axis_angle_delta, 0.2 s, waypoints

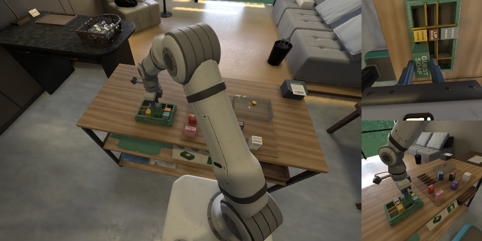R 499 397 144, 0 0 -100, 100 -1 0, 32. Base. Camera -6 163 769, 56 11 -82, 19 -98 0

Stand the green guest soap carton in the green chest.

position: 0.0 0.0 -2.8; rotation: 0.71 -0.70 0.04 0.1; gripper: 2.8
base: 0.0 0.0 0.0
